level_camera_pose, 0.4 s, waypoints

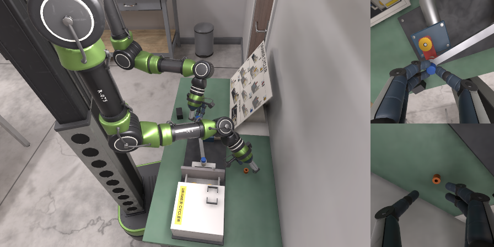R 196 844 466, 34 94 3, -55 17 82, 52, tips 0 -35 145, 12 34 147, -12 33 146. L -5 782 695, 2 100 3, -57 4 -82, 8, tips 0 14 144, 12 -12 146, -12 -11 146. Base. Camera 901, -6 76 64, 100 8 0
R549711366534594503445517582052t500500500i500500500m500500500 L499696424502600503443504418008t500500500i500500500m500500500 B500500500

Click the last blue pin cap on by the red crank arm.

R549711367534594503445517582052 L499698424502600503443504418000t500480490i500518492m500520490
